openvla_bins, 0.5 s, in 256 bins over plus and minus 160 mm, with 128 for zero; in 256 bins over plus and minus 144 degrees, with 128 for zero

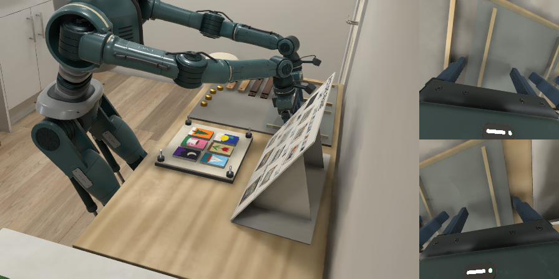R 273 -51 1453, 29 81 51, -29 59 -76, 100. L 321 -130 1592, 23 93 28, -27 34 -90, 100. Base. Camera 1504, 7 -86 -51

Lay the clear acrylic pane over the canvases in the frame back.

130 126 133 128 128 128 232 126 131 124 128 128 128 232 128 128 128
